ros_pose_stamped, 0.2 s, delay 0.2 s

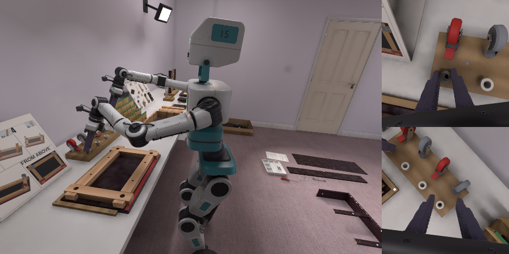R 625 -137 170, 31 18 -93, 50 -86 0, 45. L 657 119 61, 36 5 -93, 14 -99 1, 24. Base. Camera 173 984 569, -5 -92 -39, -100 3 6
right_pose: {position: {x: 0.6251, y: -0.1373, z: 0.1705}, orientation: {x: -0.949, y: -0.256, z: -0.176, w: 0.048}}
right_gripper: {position: 0.0455}
left_pose: {position: {x: 0.6567, y: 0.1187, z: 0.0614}, orientation: {x: -0.980, y: -0.072, z: -0.184, w: 0.010}}
left_gripper: {position: 0.0237}
base: {forward: 0.0000, left: 0.0000, turn_left: 0.000}

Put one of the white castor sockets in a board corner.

left_pose: {position: {x: 0.6567, y: 0.1185, z: 0.0746}, orientation: {x: -0.980, y: -0.071, z: -0.184, w: 0.011}}
left_gripper: {position: 0.0003}
